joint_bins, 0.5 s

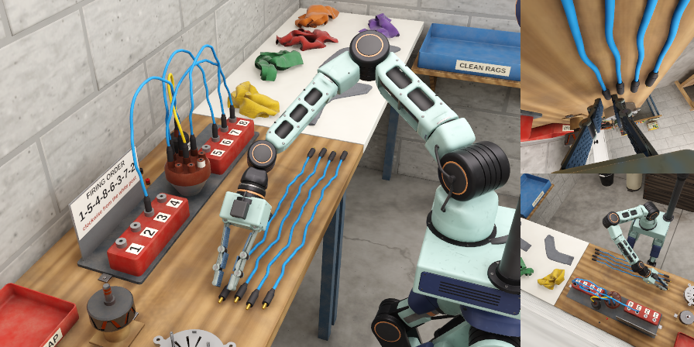R joints -141 -65 -113 112 -16 25 108, 476 290 36, 0 77 -64, -100 0 0, 22. Torso joints 311. Base. Camera 52 1094 924, 32 -76 -56, -93 -38 -2

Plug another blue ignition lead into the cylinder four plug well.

126 123 123 127 126 125 125 41 128 128 128 128
